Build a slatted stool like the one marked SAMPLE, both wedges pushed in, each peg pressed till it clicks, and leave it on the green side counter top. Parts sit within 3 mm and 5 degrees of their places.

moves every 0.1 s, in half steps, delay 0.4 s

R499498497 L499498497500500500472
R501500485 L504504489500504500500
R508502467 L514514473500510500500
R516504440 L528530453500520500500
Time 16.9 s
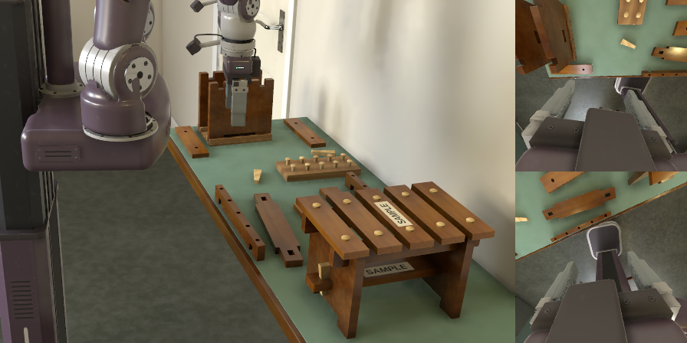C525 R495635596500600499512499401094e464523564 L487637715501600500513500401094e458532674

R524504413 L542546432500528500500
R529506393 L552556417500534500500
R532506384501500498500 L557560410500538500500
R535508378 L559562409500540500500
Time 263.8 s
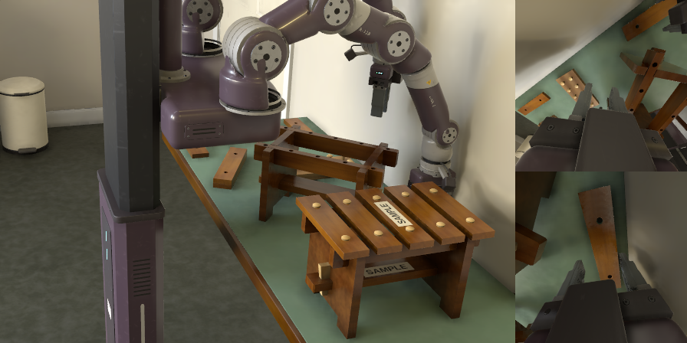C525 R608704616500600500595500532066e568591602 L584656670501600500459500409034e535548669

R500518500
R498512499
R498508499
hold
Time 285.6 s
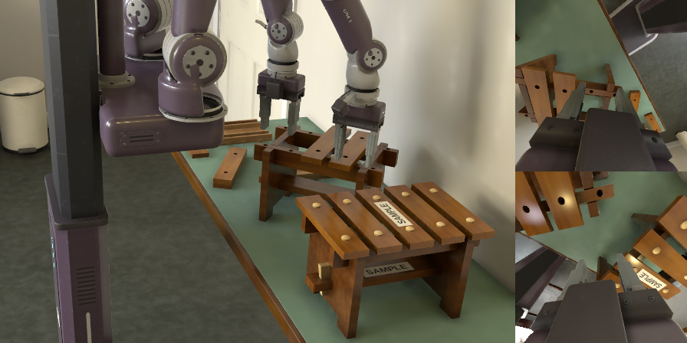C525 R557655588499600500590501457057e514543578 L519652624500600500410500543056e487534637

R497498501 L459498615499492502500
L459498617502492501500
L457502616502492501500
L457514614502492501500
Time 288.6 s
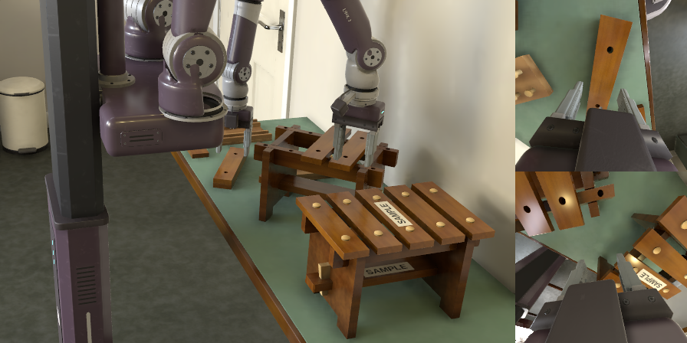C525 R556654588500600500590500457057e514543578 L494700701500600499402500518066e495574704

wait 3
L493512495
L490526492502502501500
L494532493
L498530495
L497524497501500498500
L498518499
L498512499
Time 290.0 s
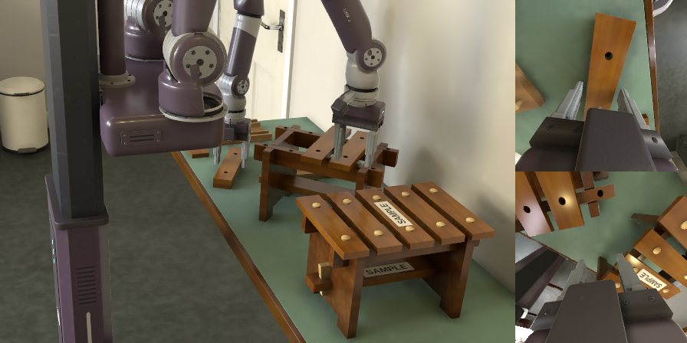C525 R557654588500600500590501457057e514543578 L492709700500600500402500519066e497583704

L498498499500500500460
L498498499500500500460
hold
hold
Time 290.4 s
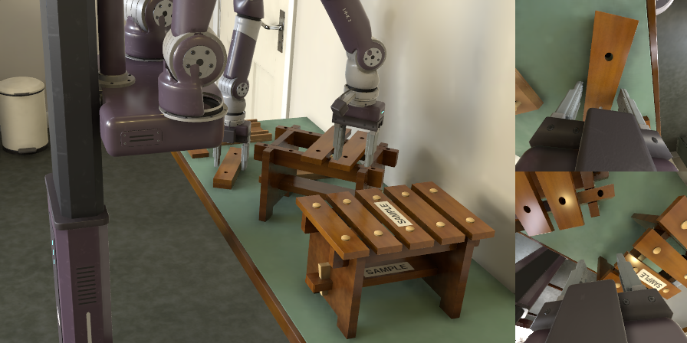C525 R557654588500600500590500457057e514543578 L492711700500600500402500519066e497584704

hold
L498500499500500500460
L498500499500500500490
L498496499500500500490
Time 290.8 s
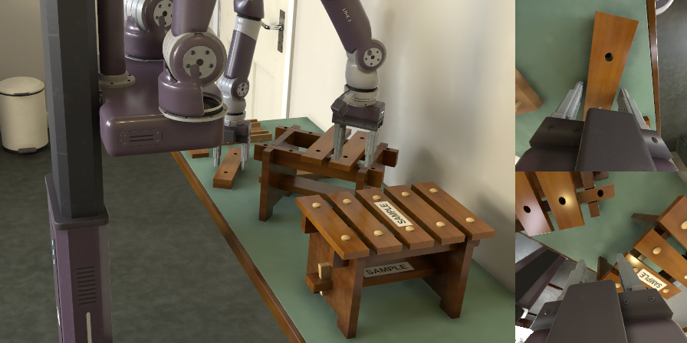C525 R556654588500600500590501457057e514543578 L492711700500600500402500518066e497584704

L498488499500500500490
L498476499
L501466498
L501460498
L498464499
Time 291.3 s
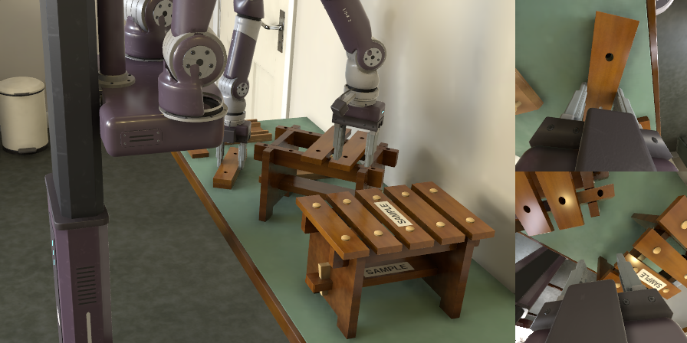C525 R557654588500600500590501457057e514543578 L492710700500600500402500518049e497584704

L498472499
L498484499
hold
hold
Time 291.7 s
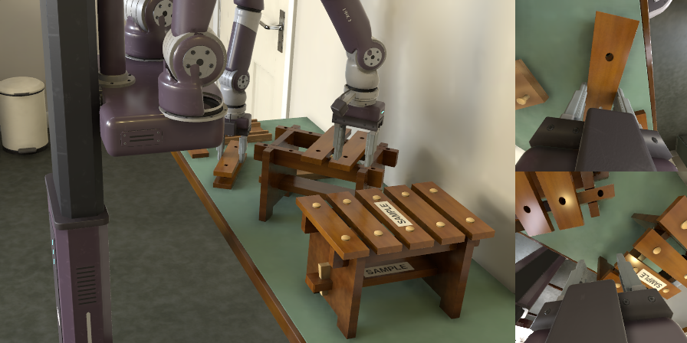C525 R556654588500600500590501457057e514543578 L493704700500600500402500518049e496577703

hold
L505482493500502500500
L510464485
L519442473500504500500
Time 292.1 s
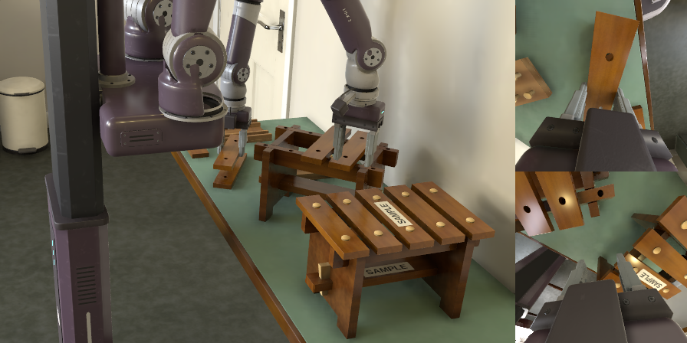C525 R557654588500600500590501457057e514543578 L492701700500600500402500518049e495574703

L523426466500508500500
L529410462500510500500
L531404456498508499500
L536406449497508501500
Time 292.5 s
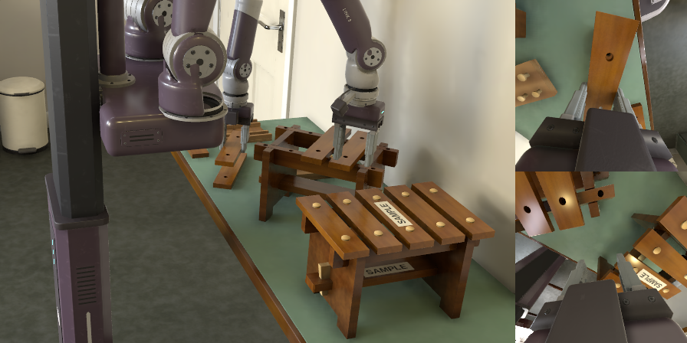C525 R557654588500600500590500457057e514543578 L494696698500600500402500520049e496570701

L542414443499510502500
L553436432499512502500
L562460420500510500500
L569480412500510500500
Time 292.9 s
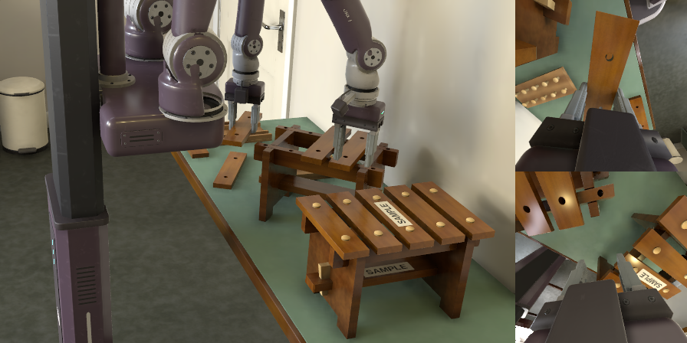C525 R557654588499600500590501457057e514543578 L501676689501600500403501526049e495552688

L570492409498510499500
L570498409498510499500
L568500414498508499500
L559498426498506499500
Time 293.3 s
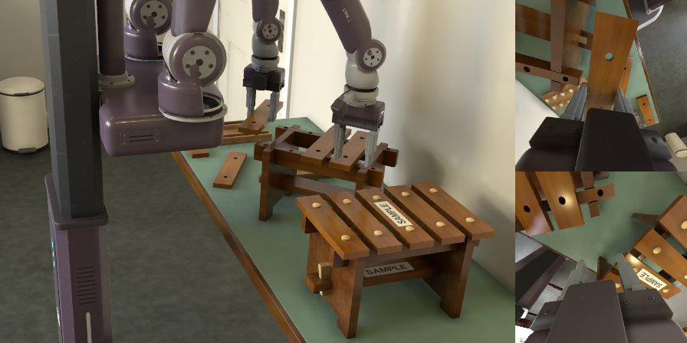C525 R557654588500600500590500457057e514543578 L513664674500600501406499533049e494540671

L548498441496506499500
L533500457497504497500
L521500472499502497500
L510498485
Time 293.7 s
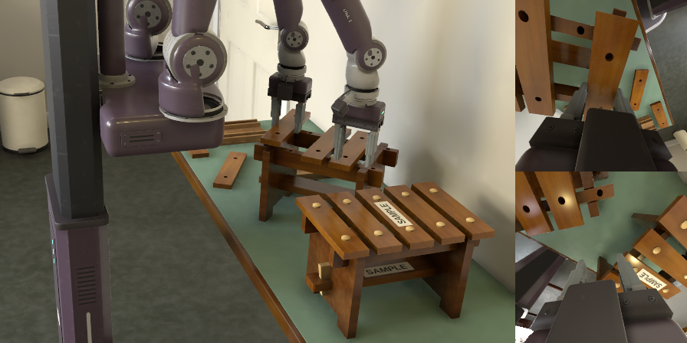C525 R557654588500600500590500457057e514543578 L528664655499600501408499539049e499542656

hold
hold
hold
hold
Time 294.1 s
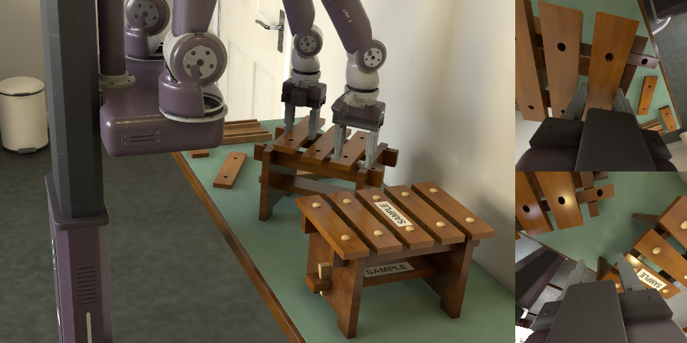C525 R557654588500600500590501457057e514543578 L535664647500600500409500542049e502545650

L499498502
L497498503
L497498503
hold
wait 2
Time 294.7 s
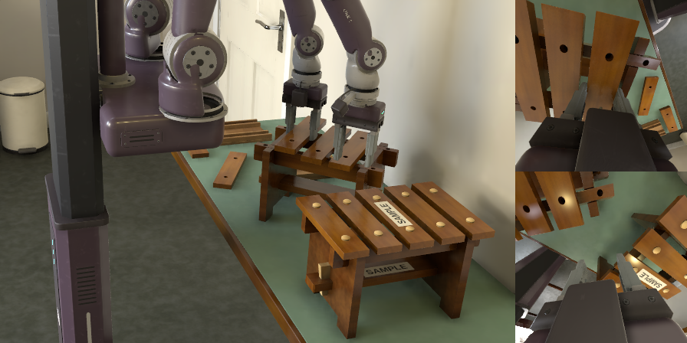C525 R557654588500600500590501457057e514543578 L535664646500600500409500542049e502545650

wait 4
L497504501
L499510502
L499510502
L499508502501502498500
L498506499
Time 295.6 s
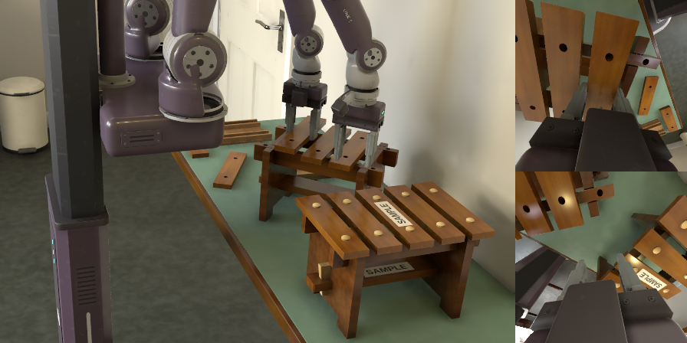C525 R557654588500600500590501457057e514543578 L535664647500600500409500542049e502545650

L496506499
hold
L497502501500500500510
L499502502500500500507
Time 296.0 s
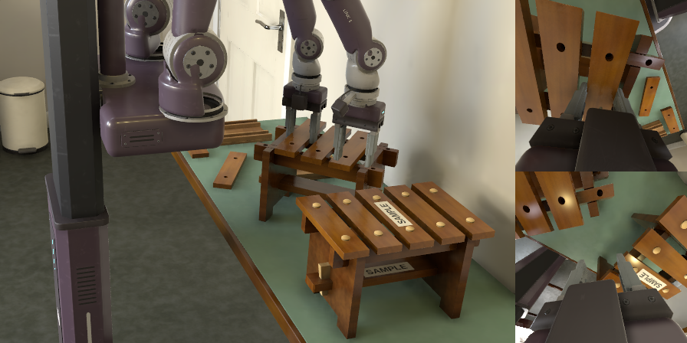C525 R557654588500600500590501457057e514543578 L535666647501600500409500542049e503547650

L499498502
L497482501
L498466499
L498462499
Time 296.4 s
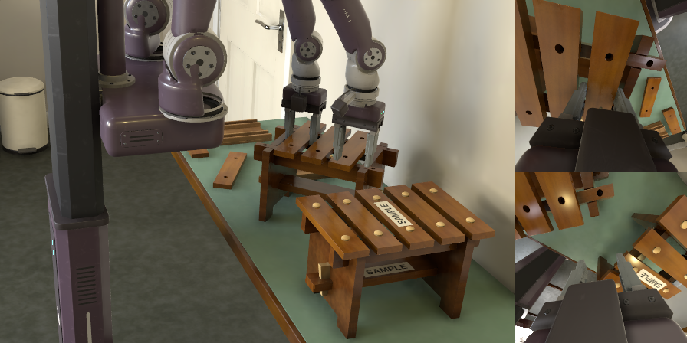C525 R557654588500600500590501457057e514543578 L535667647501600500409501542059e503548650

L496466500
L497480501
hold
hold
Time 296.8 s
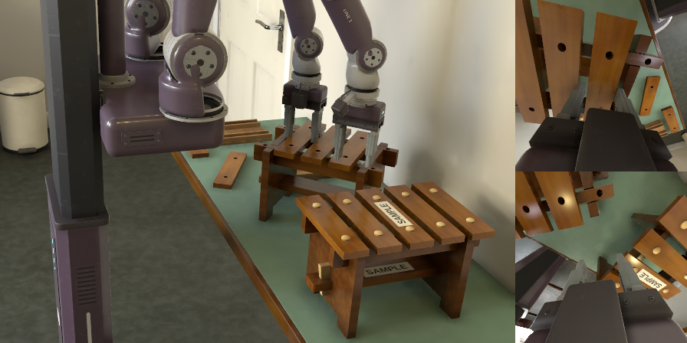C525 R557654588499600500590501457057e514543578 L535664647501600500409501542056e502545650

hold
L486498516500498500500
L470498534
L452498555500496500500
